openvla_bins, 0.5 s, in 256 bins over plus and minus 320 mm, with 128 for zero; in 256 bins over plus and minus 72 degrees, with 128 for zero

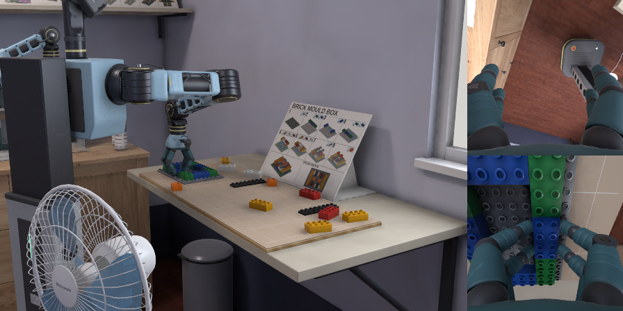R -202 52 1953, -1 98 21, -84 10 -53, 27, tips 19 -20 129, 19 23 130, -19 23 130, -19 -21 130. L -695 -240 2081, 1 98 22, 83 11 -54, 112, tips 19 66 131, 19 -66 131, -19 -66 131, -19 66 131. Base. Camera 510, -1 -98 -22

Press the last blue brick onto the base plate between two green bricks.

143 114 116 128 125 127 121 128 123 128 128 133 129 128 133 129 128 123 128 128 128 128 128 128 128 255 128 128 128 128 128 128 128 128 128 128 128 128 128 128 128
